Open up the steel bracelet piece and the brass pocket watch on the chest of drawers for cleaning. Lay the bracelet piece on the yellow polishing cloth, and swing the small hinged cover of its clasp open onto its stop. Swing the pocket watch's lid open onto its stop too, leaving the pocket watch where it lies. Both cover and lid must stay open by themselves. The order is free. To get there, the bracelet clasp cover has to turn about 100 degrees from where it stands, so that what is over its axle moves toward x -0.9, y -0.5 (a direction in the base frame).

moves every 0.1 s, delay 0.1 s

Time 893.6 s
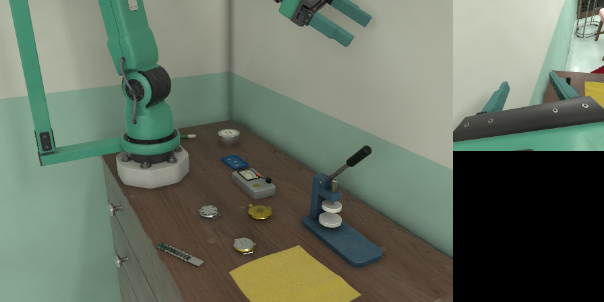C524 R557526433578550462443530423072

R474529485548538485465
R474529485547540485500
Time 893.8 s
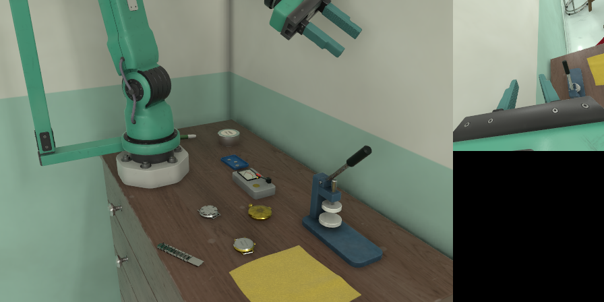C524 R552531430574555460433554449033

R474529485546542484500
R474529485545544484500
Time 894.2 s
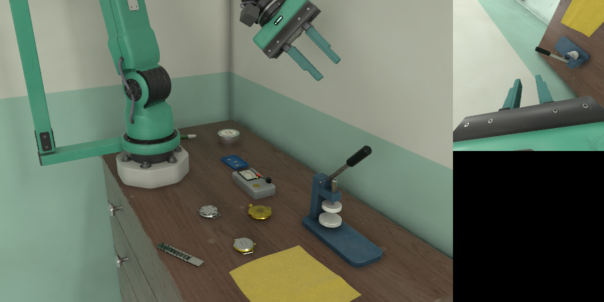C524 R543541425564564458438576522029

R473529485541548483500
R474528486539549483500
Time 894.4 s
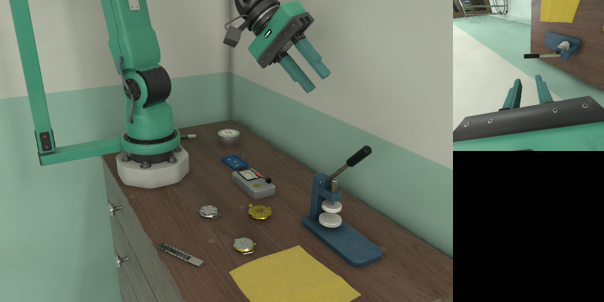C524 R539546423559569458457571556029

R474528486537550483500
R474528486536551483500
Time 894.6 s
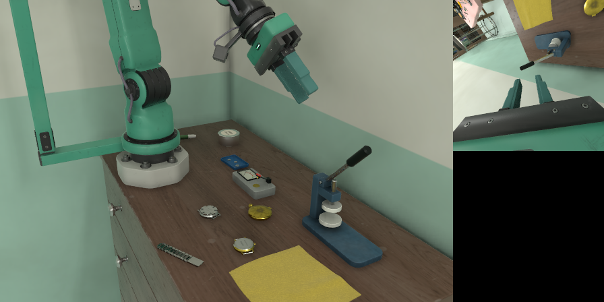C524 R534551420554573458484558580029

R474528485534552484500
R475528485533553484500
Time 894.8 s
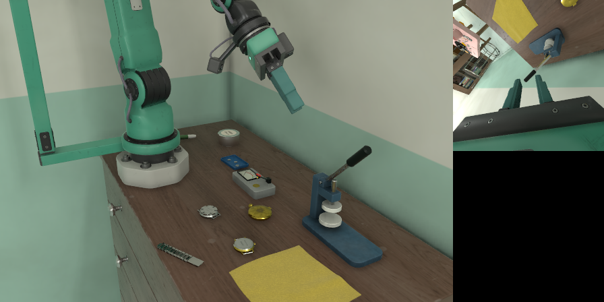C524 R530556418548577458516539591029

R475528485531554484500
R474528486530555484500
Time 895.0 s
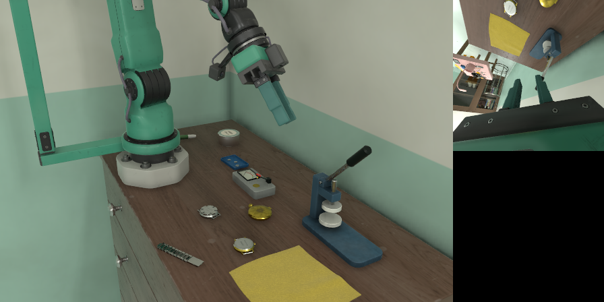C524 R526561416543581459548518586029

R474527486528556484500
R474527486527557485500
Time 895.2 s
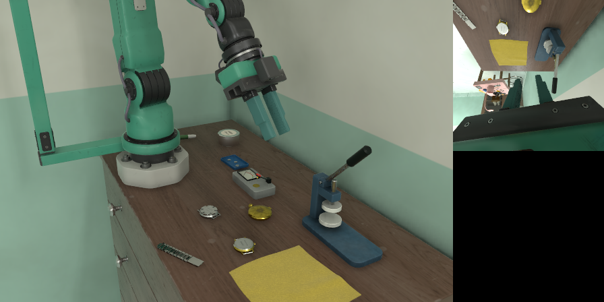C524 R521566413537584461574498567029

R475527486525558485500
R475527486524558486500
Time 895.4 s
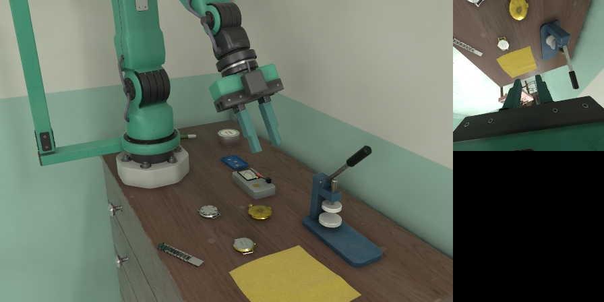C524 R517571411532587463592482536029

R475527486523559486500
R475527486521560487500
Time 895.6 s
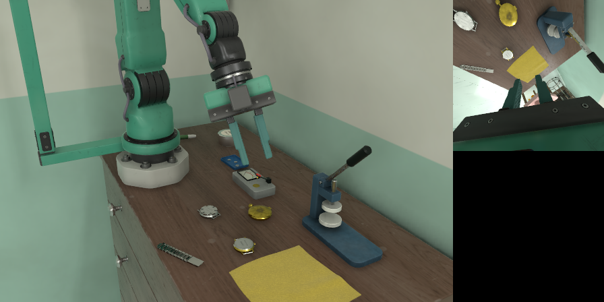C524 R513576409527590466596471499029

R475527486520560488500
R474527486519561489500
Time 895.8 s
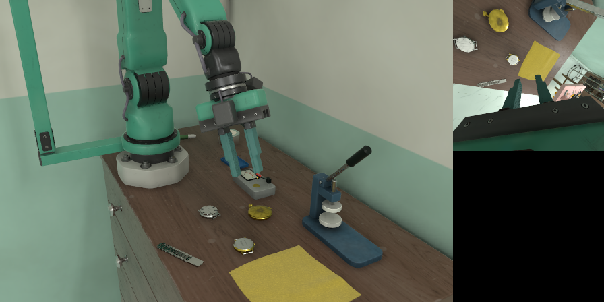C524 R508581406522592469586467461029

R474527486518561489500
R475527486516562490500
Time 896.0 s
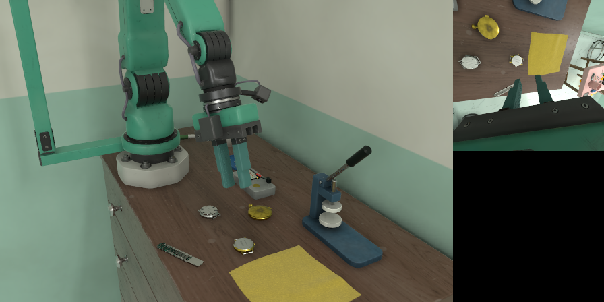C524 R504585404517595472563468429029

R475528486516562492500
R475530487516562493500
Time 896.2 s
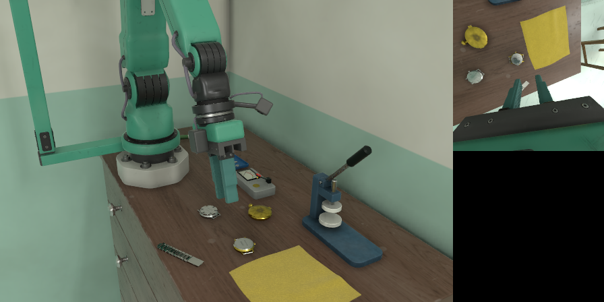C524 R500590402513596476531473409029

R475533487516560496500
R475538487516557499500
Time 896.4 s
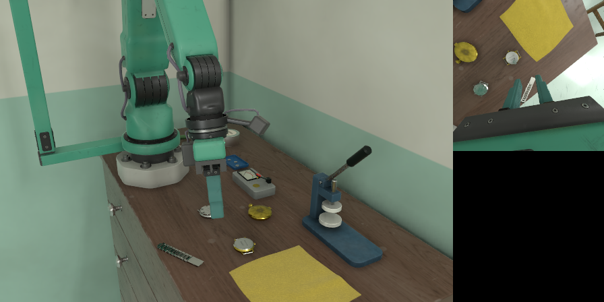C524 R496596399509598482494482402029

R479539489515546501500
R485537492513532503500
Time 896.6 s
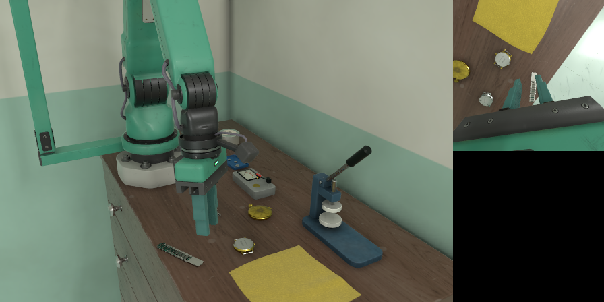C524 R491602397504599490461492408029

R491527495509517503500
R496514498505507502500
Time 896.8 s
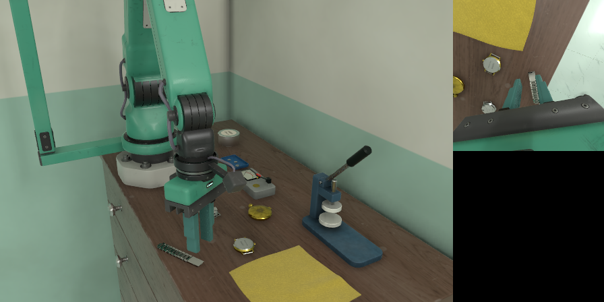C524 R489609396501600497445498416029

hold
hold
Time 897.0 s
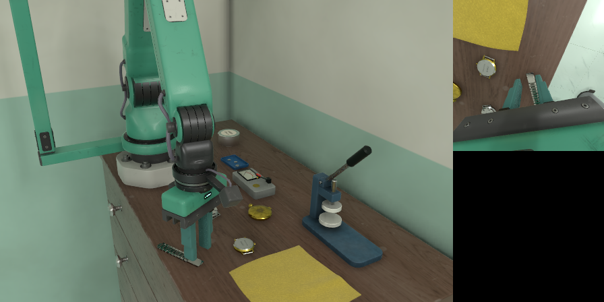C524 R488611396500600500442500418029

R500500500500500500500
hold
R500502499
R499507498
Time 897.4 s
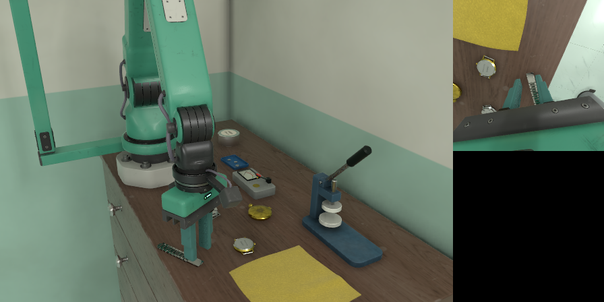C524 R488611396500600500442500419029

R498513497
R498513498
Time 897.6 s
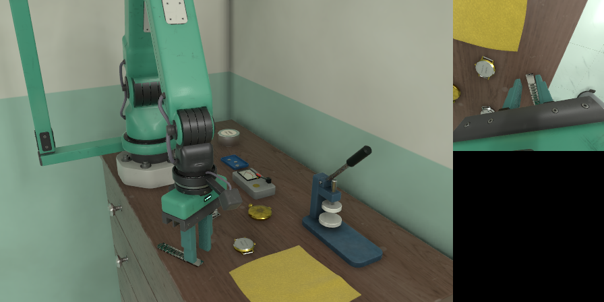C524 R488612395500600500442500418029

R499511499
hold
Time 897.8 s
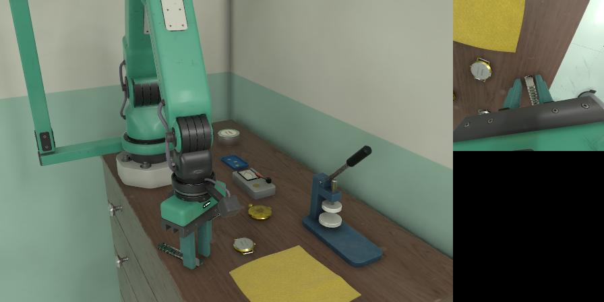C524 R488615395500600500442500418029

R500504500
hold
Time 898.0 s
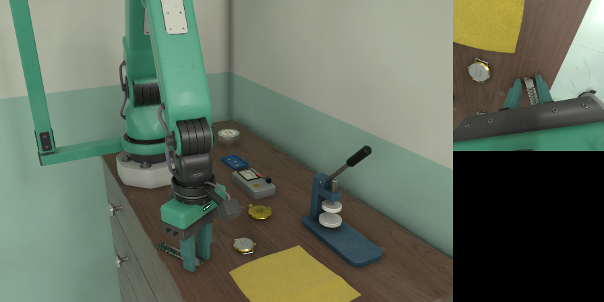C524 R488616395500600500442500418029

hold
R500500500500500500493
hold
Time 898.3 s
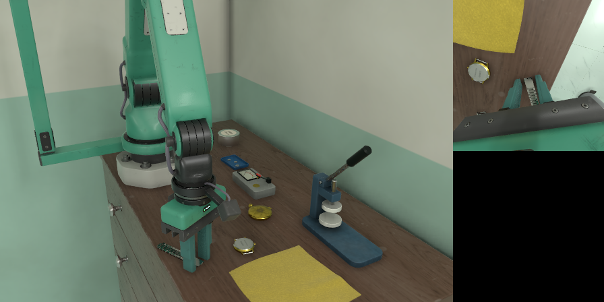C524 R488616395500600500442500418029

hold
R500500500500500500493
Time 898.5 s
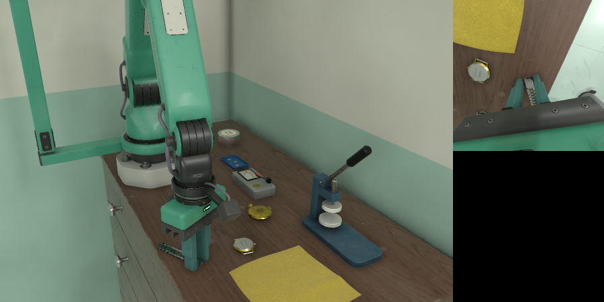C524 R488616395500600500442500418022

hold
R500500500500500500494
